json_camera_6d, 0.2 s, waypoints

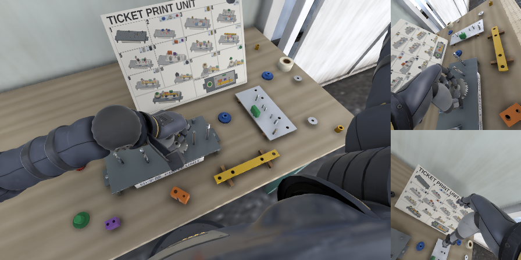R 39 -289 372, 0 54 84, -42 -77 49, 96, tips 15 -12 123, 21 106 124, 4 106 125, -13 107 122, -28 104 102. L -50 38 506, 0 54 84, -59 68 -44, 7, tips 17 -30 106, 19 -59 108, 6 -45 63, -10 -43 56, -22 -41 51. Base. Head -25 57. Camera 1369, 0 -54 -84
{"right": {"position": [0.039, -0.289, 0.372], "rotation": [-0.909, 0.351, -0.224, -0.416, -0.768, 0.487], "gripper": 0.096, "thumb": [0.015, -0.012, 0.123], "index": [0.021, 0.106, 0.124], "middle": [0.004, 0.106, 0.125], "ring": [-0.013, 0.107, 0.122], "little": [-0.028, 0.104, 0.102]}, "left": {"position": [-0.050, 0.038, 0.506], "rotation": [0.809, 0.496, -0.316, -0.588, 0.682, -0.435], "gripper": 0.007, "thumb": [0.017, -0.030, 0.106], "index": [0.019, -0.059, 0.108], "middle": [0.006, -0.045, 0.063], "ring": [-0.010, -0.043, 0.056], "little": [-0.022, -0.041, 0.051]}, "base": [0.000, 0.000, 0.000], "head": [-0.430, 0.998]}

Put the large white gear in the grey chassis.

{"right": {"position": [0.040, -0.288, 0.372], "rotation": [-0.909, 0.350, -0.224, -0.416, -0.769, 0.486], "gripper": 0.096, "thumb": [0.015, -0.012, 0.123], "index": [0.021, 0.106, 0.124], "middle": [0.004, 0.106, 0.125], "ring": [-0.013, 0.107, 0.122], "little": [-0.028, 0.104, 0.102]}, "left": {"position": [-0.050, 0.041, 0.512], "rotation": [0.809, 0.496, -0.316, -0.588, 0.683, -0.434], "gripper": 0.000, "thumb": [0.017, -0.033, 0.104], "index": [0.020, -0.051, 0.104], "middle": [0.006, -0.045, 0.063], "ring": [-0.010, -0.043, 0.056], "little": [-0.021, -0.041, 0.052]}, "base": [0.000, 0.000, 0.000], "head": [-0.430, 0.998]}
